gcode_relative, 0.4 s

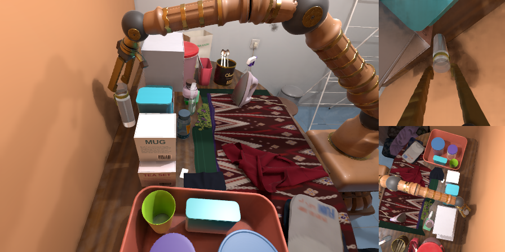R 1284 -184 273, 43 -26 -86, 51 86 0, 61. Camera 1007 574 735, -8 -71 -70, -100 5 6

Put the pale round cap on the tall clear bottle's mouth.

G91 G1 X0.8 Y-1.1 Z-15.3 A0.0 B0.0 C0.0 S52.4
